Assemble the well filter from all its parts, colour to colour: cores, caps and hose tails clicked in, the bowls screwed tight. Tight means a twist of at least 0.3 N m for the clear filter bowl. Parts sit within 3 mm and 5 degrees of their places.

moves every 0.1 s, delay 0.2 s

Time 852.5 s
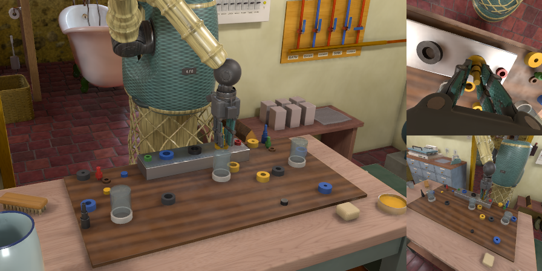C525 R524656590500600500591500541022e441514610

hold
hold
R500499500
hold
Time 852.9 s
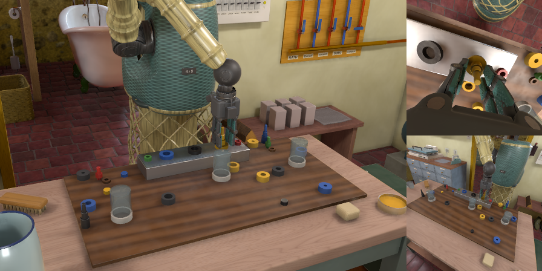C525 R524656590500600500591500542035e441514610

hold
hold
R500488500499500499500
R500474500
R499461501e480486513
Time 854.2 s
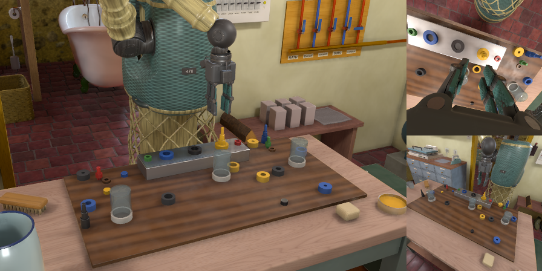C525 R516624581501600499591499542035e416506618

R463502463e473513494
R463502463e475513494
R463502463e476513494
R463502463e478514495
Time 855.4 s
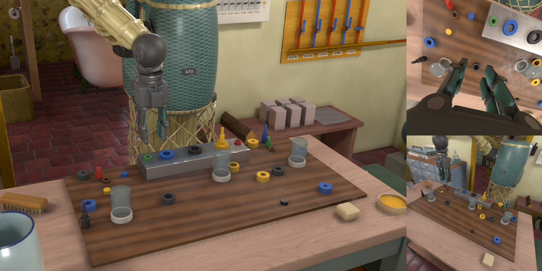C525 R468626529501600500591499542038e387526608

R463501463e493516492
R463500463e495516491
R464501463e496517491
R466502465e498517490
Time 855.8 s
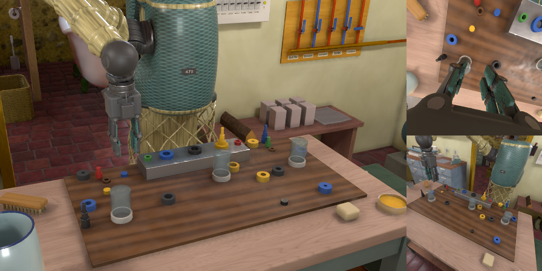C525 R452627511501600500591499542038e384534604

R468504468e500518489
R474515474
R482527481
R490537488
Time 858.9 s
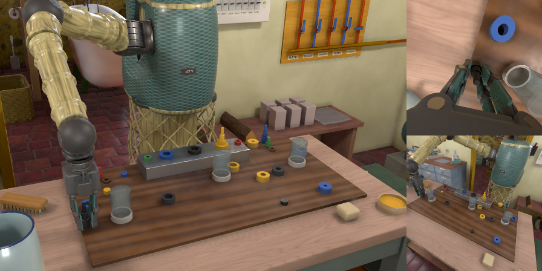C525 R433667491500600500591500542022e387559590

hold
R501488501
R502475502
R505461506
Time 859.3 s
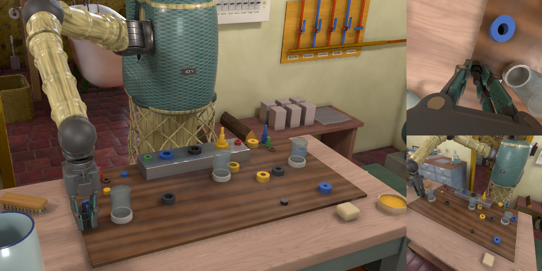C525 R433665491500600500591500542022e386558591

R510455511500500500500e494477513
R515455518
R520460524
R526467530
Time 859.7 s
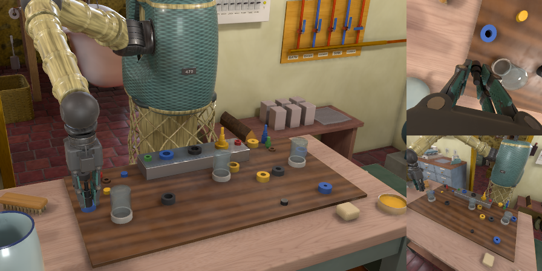C525 R437647495500600499591500542022e384548596

R530476535e496476516
R532484537
R532490538
R534496540
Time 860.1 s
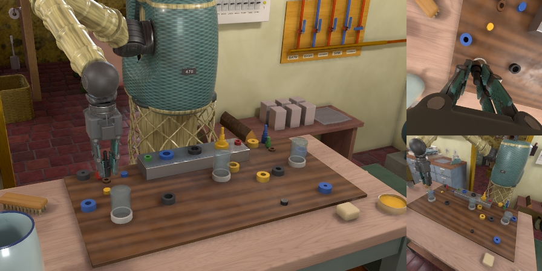C525 R448636511500600499591500542022e383536603

R535500541e504485509
R534503540e504488507
R533506539
R534508539
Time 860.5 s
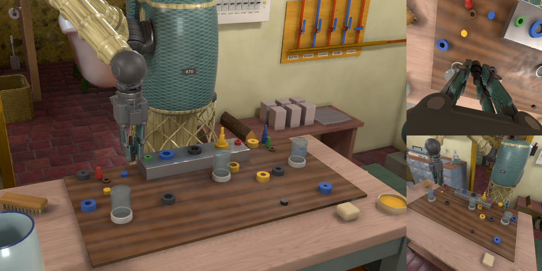C525 R462635529500600499591501542022e385528608

R534508539e513488503
R534508539500500499500e513490503
R533509540e516489502
R532509539e520489501
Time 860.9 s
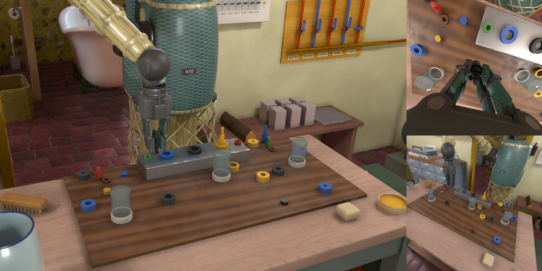C525 R478640549500600499591500541022e392522610

R533509538e522489501
R534510539e525490500
R533510538e527490500
R530511536e527492500
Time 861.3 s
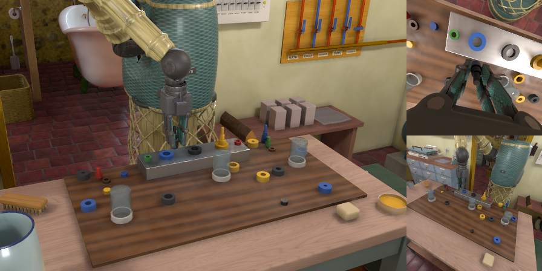C525 R490644565500600499591500542022e402517611

R526511532e525494499
R519512522
R511512513
R505508506
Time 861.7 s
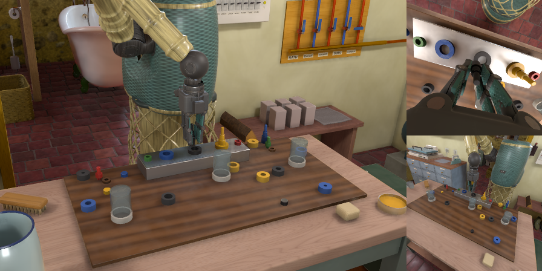C525 R501650580500600499591500542022e414513611

R501502501
hold
hold
hold
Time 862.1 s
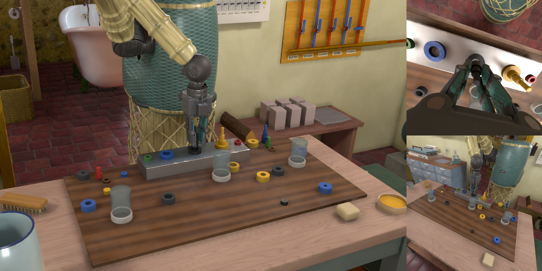C525 R502651580501600499591500542022e416514610

R500501501
R500503501
R500504501
R500505500
R500505500
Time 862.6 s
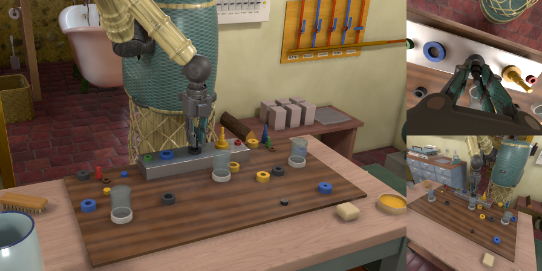C525 R502652581501600499591500542022e416514610

R500505500
R500505500
R500505500
R500505500
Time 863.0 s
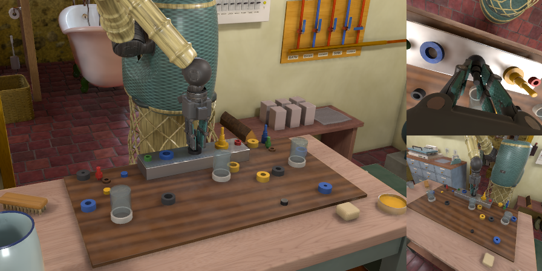C525 R501655580501600499591500542022e417515609

hold
hold
hold
hold
R500503500
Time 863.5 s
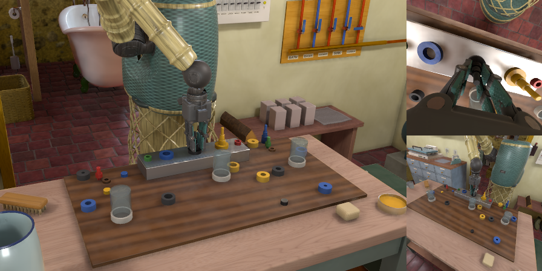C525 R502656580501600499591500542022e418515609

R500505500
R500507500e501505496
R500509500
hold
hold
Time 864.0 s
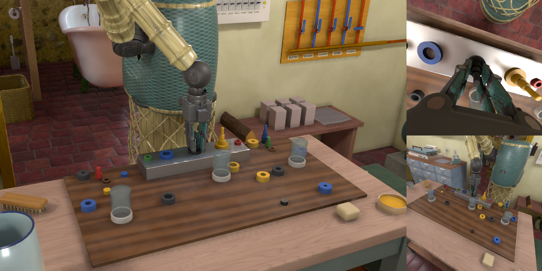C525 R502656580501600500591500542022e418516608

R500505501
R500502501
R499501501
R500499501
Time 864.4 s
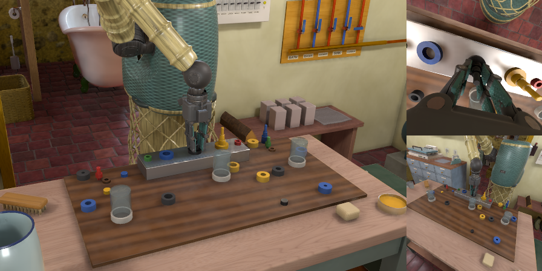C525 R502656580501600499591500542022e418516608

hold
hold
R500499501500500500513
hold
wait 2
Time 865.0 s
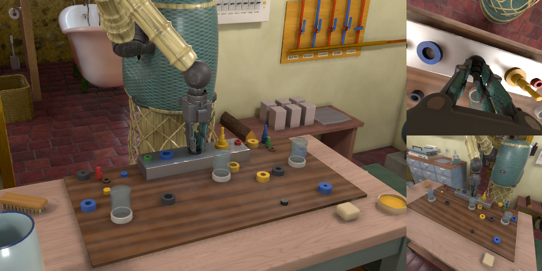C525 R502656581501600500591500542035e418516608

hold
hold
R500488500
R500474500500498500500
R503461502500489500500e478493511
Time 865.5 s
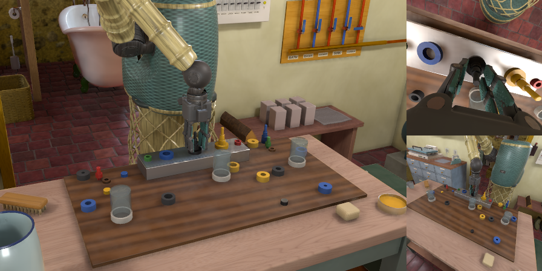C525 R502654580501600500591500542035e417515609

R507455505500479500500e475496509
R515461510500474500500e485498506
R525473518500471500500e500501500
R536488525500469501500e514505492
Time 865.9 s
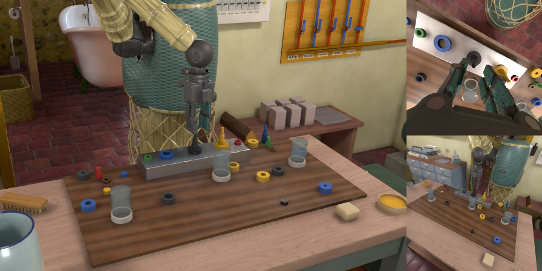C525 R505636583501600499577500564035e408512613

R542501529500467501503e526508486
R543509530500466500500e531511484
R543511530500465500500e533513484
R543511530500465500500e535515484
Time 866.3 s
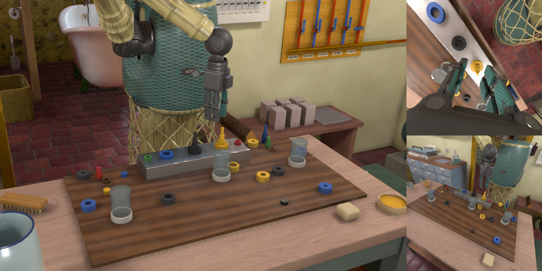C525 R523635597500600499530501595038e418515609

R543512530500466500500e536516484
R543512530500466499500
R543512530501466499500
R543511530500466500500e540519489
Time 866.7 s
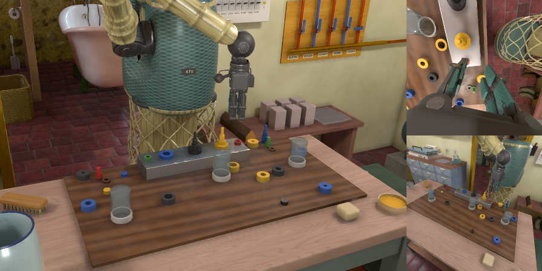C525 R542640612500600499477501597038e435521603

R542511530500466500500e540520490
R540513528500468499500e539520492
R536513525500471499500e536520494
R526513519500477499500
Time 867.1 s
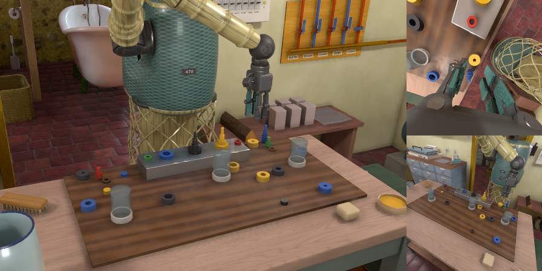C525 R559646625500600499432501574038e454530600

R517512512500484500500
R508508506500491500500
hold
hold
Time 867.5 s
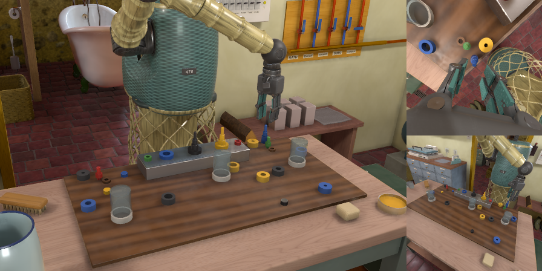C525 R566650630500600499418500557038e464535599

hold
hold
hold
R500511499
R499523499e506512494
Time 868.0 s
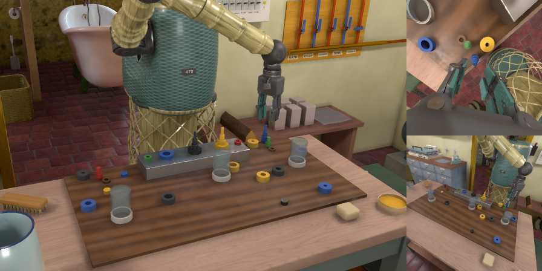C525 R566650630500600499418501558038e464536599

R500530499
R500531500
R500526501
R500518501e505510496
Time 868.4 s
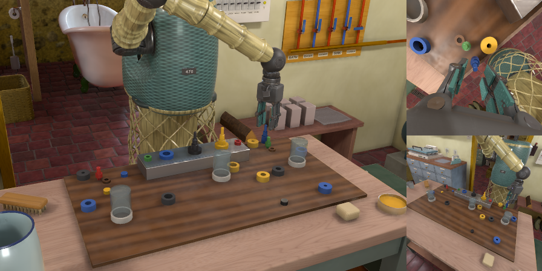C525 R566662630500600499418500558038e468541597

R500510500
hold
hold
R500499501500500500472
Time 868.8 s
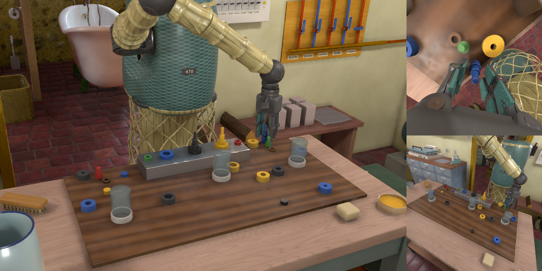C525 R565667630500600499418501558038e470544596

hold
hold
hold
hold
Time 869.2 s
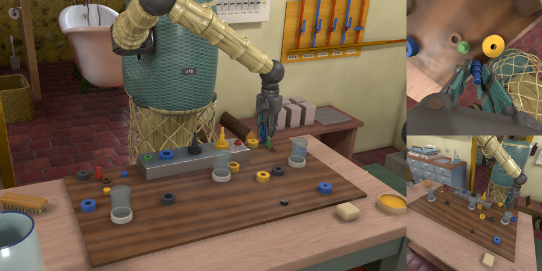C525 R565667630500600499418501558022e470544596

hold
R500488500500503499500
R498475499500507499500
R493464496500513500500e482478507
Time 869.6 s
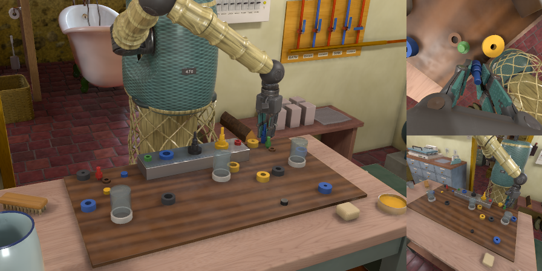C525 R566663629501600499420501561021e469543597

R487458492500520500500e474474508
R479459487501523500500
R471463482501524500500
R466470479501524501500
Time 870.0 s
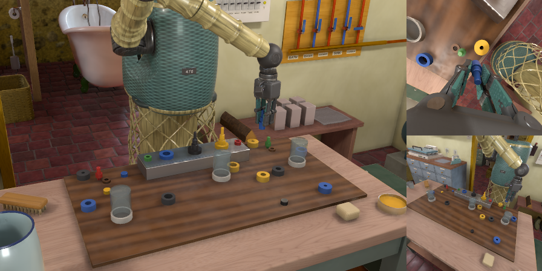C525 R558646625502600499442501582021e457531600

R463476477500523501500e458481508
R461481475500523500500e456485508
R459485474500524500500e457487509
R458488474500524501500e459489509
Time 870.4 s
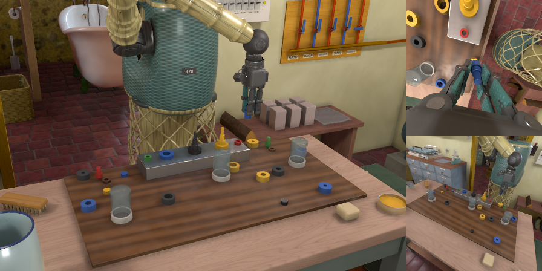C525 R544637615502600499471501596021e438522603

R458490474500524501500e460490510
R458493474500524501500
R457495473501523501500
R457496473500523500500e463496511
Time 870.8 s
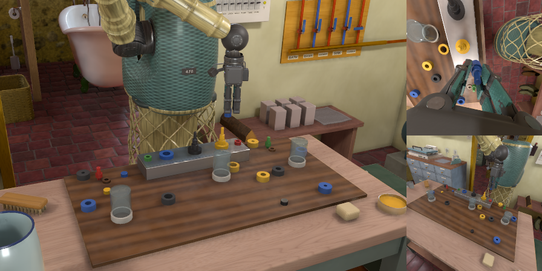C525 R523632601501600500512500599021e419517607

R457497473500524500500e464497511
R457499473500524501500e468498511
R458501473500523501500e470499511
R458505474500523501500e473500510
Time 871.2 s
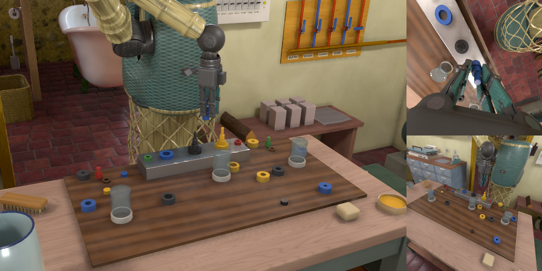C525 R505631588502600500547499588021e402516611

R458508474500524501500e475501509
R459514475500524501500e480503506
R463521476500523501500e485504503
R471528481499522501500e495505498
